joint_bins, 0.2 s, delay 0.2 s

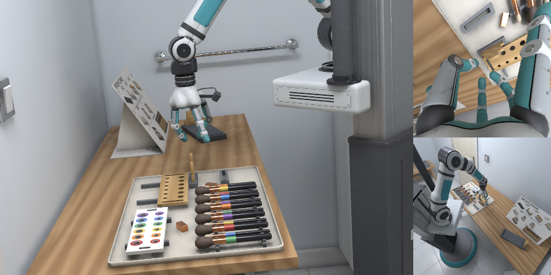R joints -55 26 115 -1 38 3, 335 389 142, 1 0 -100, 62 79 0, 32, tips 0 -24 146, 109 -35 133, 14 20 147, -14 19 147, -109 -35 133. Torso joints 722. Base. Camera -885 1477 571, 70 -66 -26, -70 -71 -10

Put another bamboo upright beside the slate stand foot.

125 133 127 126 125 136 53 128 128 128 128 128 128 128 128 128 128 128 128 127 128 127 128 128 128 128
